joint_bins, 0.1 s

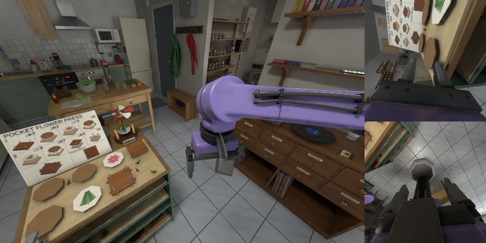R joints 152 41 67 119 -7 -108 102, 340 -114 1227, 0 0 -100, 0 -100 0, 94. L joints 137 63 -37 134 -72 111 33, 337 494 921, 85 47 -24, -21 -11 -97, 44. Torso joints 803. Camera 137 -13 1537, 81 -11 -57, -14 -99 0

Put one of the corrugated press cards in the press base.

128 128 128 128 128 128 128 255 127 131 132 124 131 123 129 119 128
